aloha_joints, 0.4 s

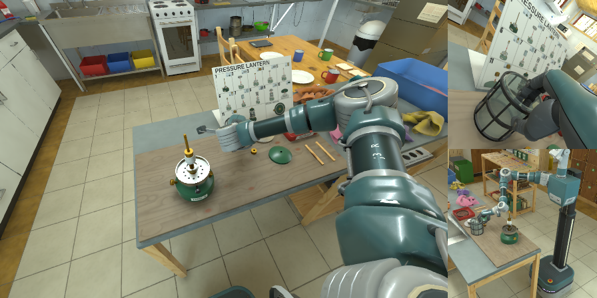R joints 94 45 -123 102 -157 78 -63, 632 -263 110, 33 -23 -92, 75 -53 40, 19, tips 15 28 124, 24 63 125, 6 63 125, -10 40 66, -22 39 60. Torso joints 702. Base. Head -20 48. Camera 129 -31 621, 63 -23 -74, -34 -94 0
[1.642, 0.792, -2.142, 1.785, -2.739, 1.353, -1.096, 0.20, 0.015, 0.028, 0.124, 0.024, 0.063, 0.125, 0.006, 0.063, 0.125, -0.010, 0.040, 0.066, -0.022, 0.039, 0.060, 0.702, 0.000, 0.000, 0.000, -0.347, 0.836]

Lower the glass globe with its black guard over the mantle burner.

[1.641, 0.791, -2.141, 1.774, -2.739, 1.343, -1.101, 0.14, 0.015, 0.028, 0.124, 0.024, 0.057, 0.125, 0.006, 0.056, 0.125, -0.010, 0.040, 0.066, -0.021, 0.039, 0.060, 0.702, 0.000, 0.000, 0.000, -0.347, 0.836]
